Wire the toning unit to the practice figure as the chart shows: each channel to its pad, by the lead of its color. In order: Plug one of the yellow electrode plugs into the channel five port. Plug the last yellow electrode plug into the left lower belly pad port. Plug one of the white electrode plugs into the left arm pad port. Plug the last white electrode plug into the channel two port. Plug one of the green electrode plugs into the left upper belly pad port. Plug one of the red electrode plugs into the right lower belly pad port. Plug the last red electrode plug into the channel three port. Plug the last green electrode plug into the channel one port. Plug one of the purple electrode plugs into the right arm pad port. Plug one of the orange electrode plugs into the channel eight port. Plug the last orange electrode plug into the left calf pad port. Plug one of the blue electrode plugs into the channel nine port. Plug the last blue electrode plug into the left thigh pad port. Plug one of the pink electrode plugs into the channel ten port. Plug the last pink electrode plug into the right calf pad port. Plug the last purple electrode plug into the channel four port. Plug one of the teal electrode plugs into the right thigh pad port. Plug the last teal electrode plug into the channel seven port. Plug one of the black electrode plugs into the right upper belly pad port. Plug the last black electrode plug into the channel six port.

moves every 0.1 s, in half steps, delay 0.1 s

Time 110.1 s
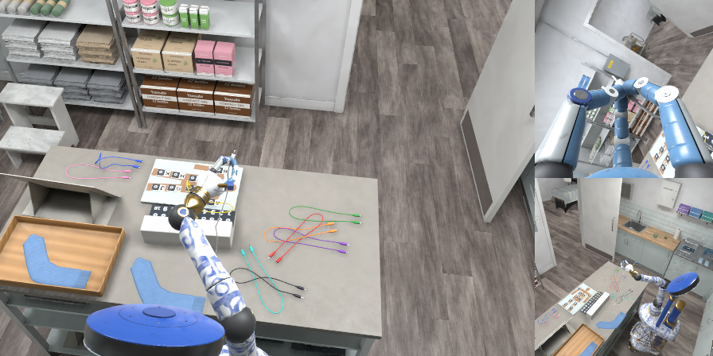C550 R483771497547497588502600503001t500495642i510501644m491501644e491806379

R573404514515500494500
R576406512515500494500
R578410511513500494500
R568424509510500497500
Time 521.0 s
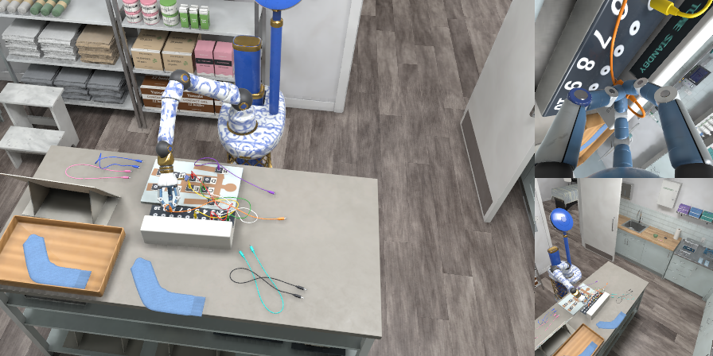C550 R402924560511571430512429430001t500495642i510501644m490501644e406844676

hold
hold
hold
R500504500498500500500
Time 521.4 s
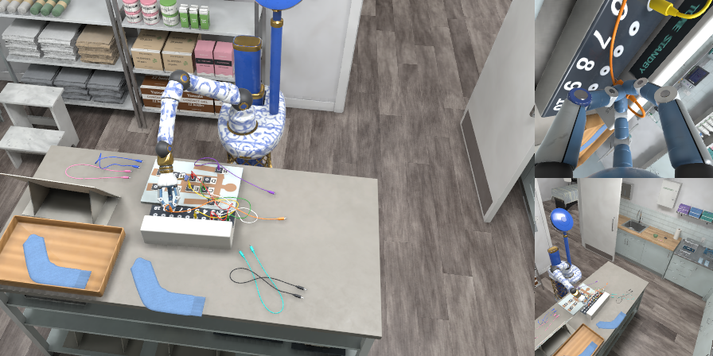C550 R402924560511571430511429430001t500495642i510501644m490501644e406844676

R498508502
R498508502
R498508500
R498508500
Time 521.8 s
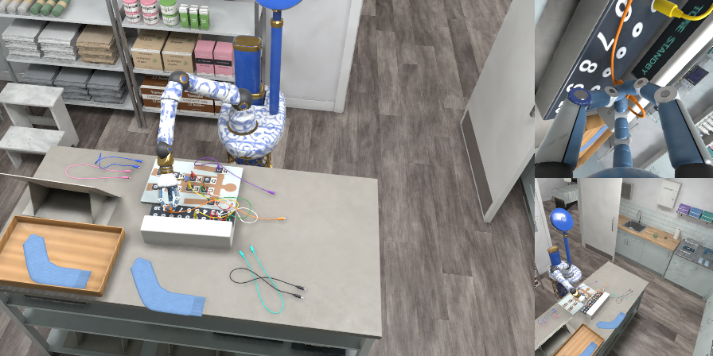C550 R402926560511570429511429431001t500495642i510501644m490501644e405846676

R496508500500500498500
R498508500
R500506500
R500504500
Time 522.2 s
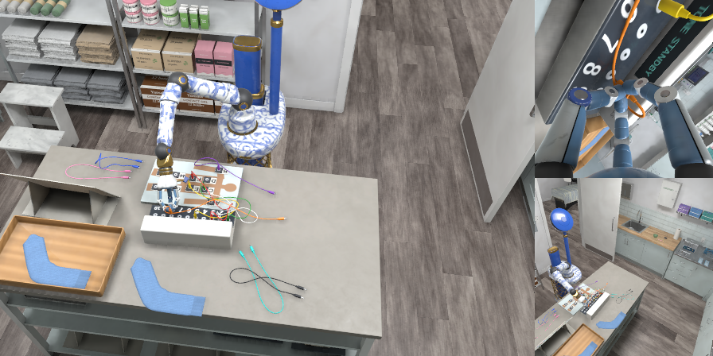C550 R402927560512570429511428431001t500495642i510501644m490501644e404847676

hold
R500502500
R500502500
R500502502
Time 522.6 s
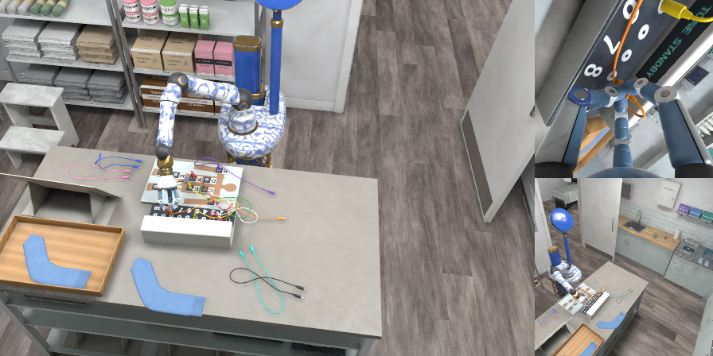C550 R402928560512570429511428431001t500495642i510501644m490501644e404848676

hold
R500502500
hold
hold
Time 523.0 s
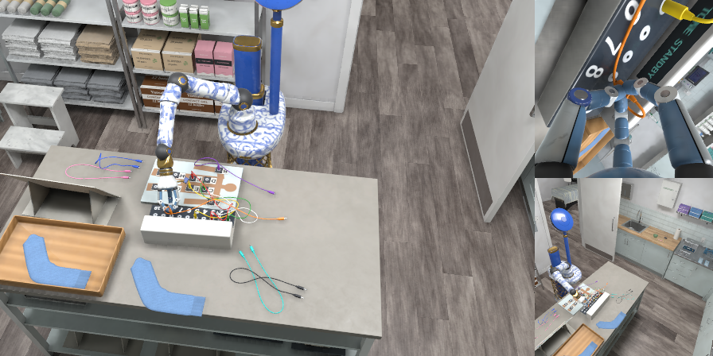C550 R401929560512570429511428431001t500495642i510501644m490501644e404848676

R500500500
R500502500
hold
R500502500
R500500500
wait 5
R500498500
R500496500500500502500
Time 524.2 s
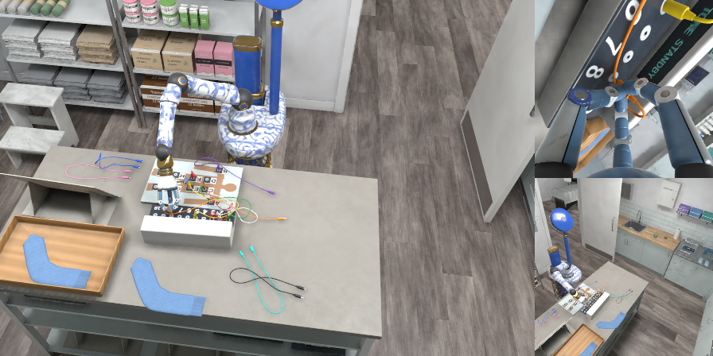C550 R401929560512570429511428431001t500495642i510501644m490501644e404848676

R500494500
R502496498
hold
R500502500
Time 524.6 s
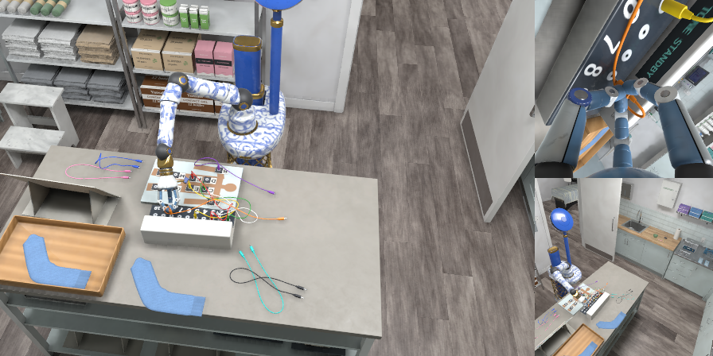C550 R402928560511570429511429431001t500495642i510501644m490501644e405847676

R500502500
R500502500
R500502500
R500502500
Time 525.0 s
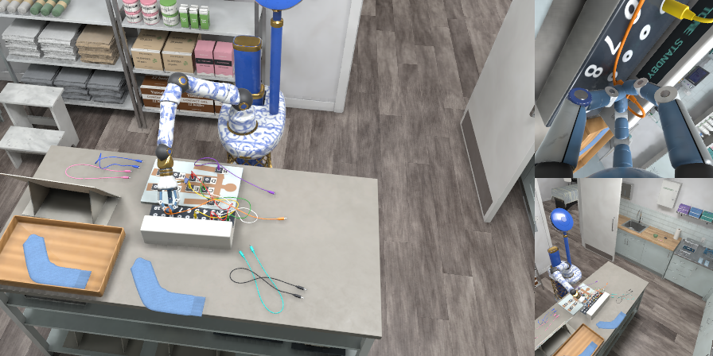C550 R401928560512570429511428431001t500495642i510501644m490501644e404848676

R500502500
hold
R500502500
hold
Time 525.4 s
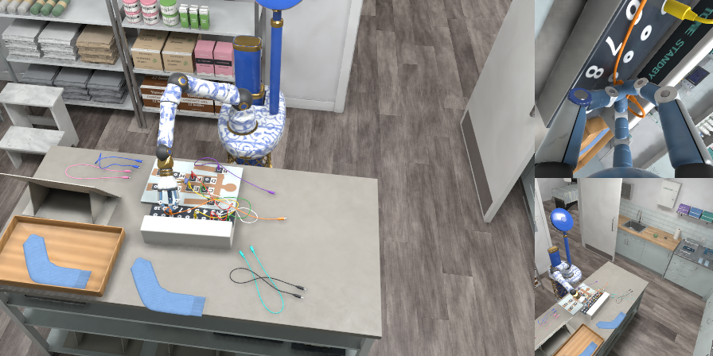C550 R401929560512570429511428431001t500495642i510501644m490501644e404848676

R500502500
hold
R502502500
hold
R500502500
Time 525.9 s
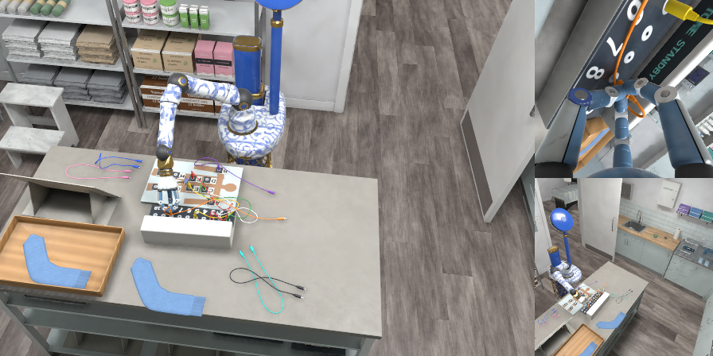C550 R402929560511570429511428431000t500495642i510501644m490501644e404848675

R500500500
hold
hold
hold
hold
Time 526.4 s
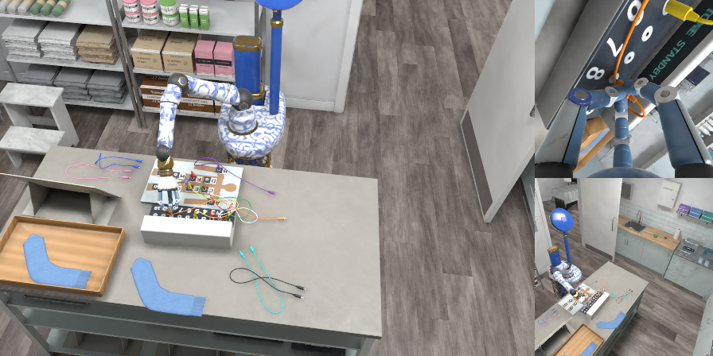C550 R401929560511570429511428431000t500495642i510501644m490501644e404848675

hold
R500496500
R500492500
R500490500502500500500
R498492496
R497498492
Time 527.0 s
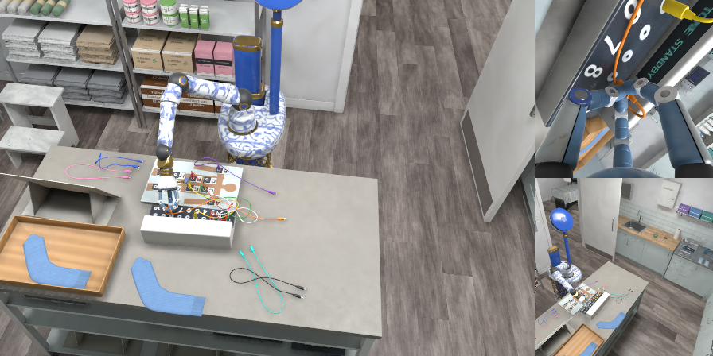C550 R401928560511570430511429430000t500495642i510501644m490501644e405847675

R497502492
hold
R500502500
hold
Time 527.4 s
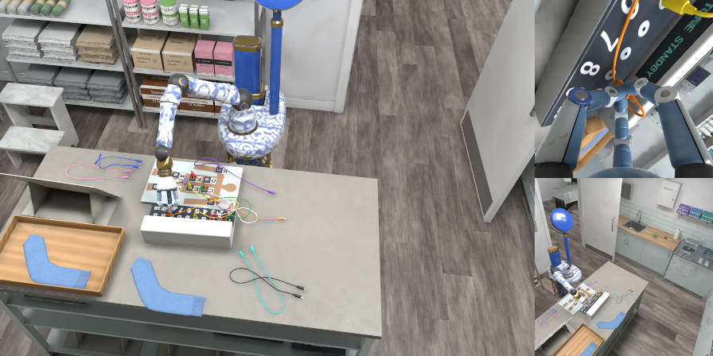C550 R401928558512571430511429430000t500495642i510501644m490501644e405848674

R500502500
R500502500
hold
R500502500
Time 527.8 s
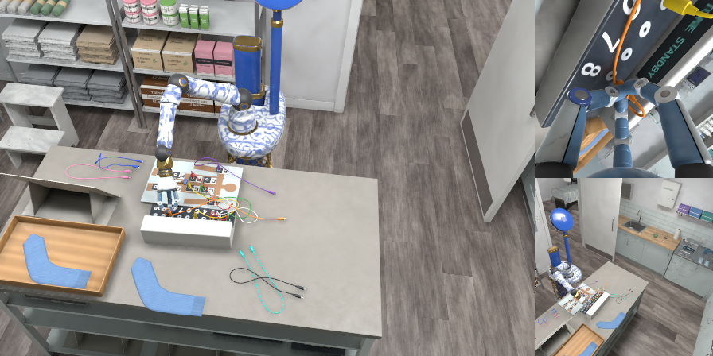C550 R401929558511570430511429431000t500495642i510501644m490501644e405848674

hold
R500500500
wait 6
R500498500
R500494502498500500500
R502494504
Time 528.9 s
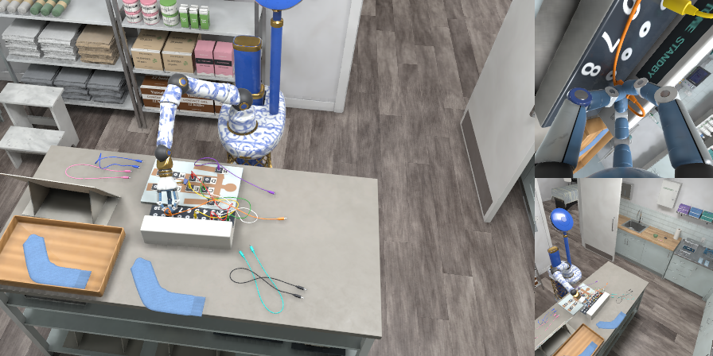C550 R401928558511570430511429431000t500495642i510501644m490501644e405848675

R503498508
R503500508
R500502504
R500504500
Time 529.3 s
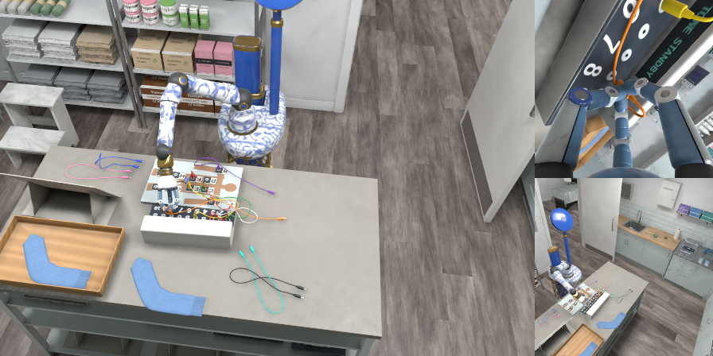C550 R401928560511570429511428431000t500495642i510501644m490501644e404847676

hold
R500502500
hold
hold
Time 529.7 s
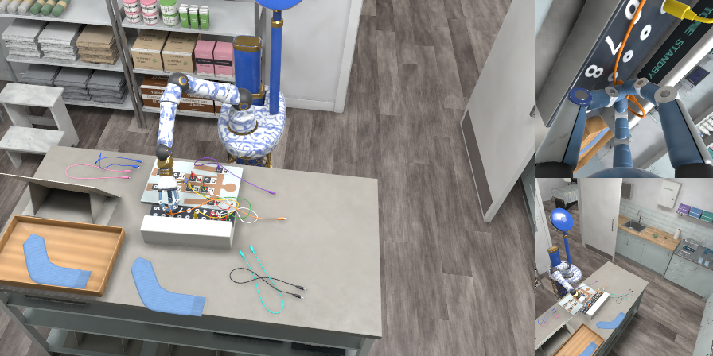C550 R401929560511570429511428431000t500495642i510501644m490501644e404848676

R500502500
hold
hold
R502502500
